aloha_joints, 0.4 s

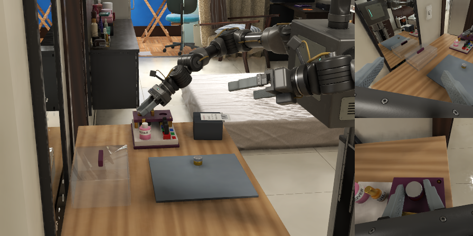R joints 64 68 -83 104 -21 -24 -88, 629 -411 923, 77 18 -61, 22 -98 -1, 37. L joints 19 72 34 126 -70 17 -106, 460 395 1244, 71 -62 -32, -70 -61 -38, 110. Torso joints 744. Base. Camera 801 1455 1577, -16 -93 -34, -99 16 1
[0.326, 1.259, 0.585, 2.201, -1.223, 0.299, -1.845, 1.00, 1.113, 1.190, -1.442, 1.808, -0.363, -0.418, -1.536, 0.33, 0.744, 0.000, 0.000, 0.000]

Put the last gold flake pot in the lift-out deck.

[0.327, 1.259, 0.582, 2.199, -1.222, 0.299, -1.847, 1.00, 1.211, 1.206, -1.427, 1.963, -0.518, -0.451, -1.453, 0.33, 0.744, 0.000, 0.000, 0.000]
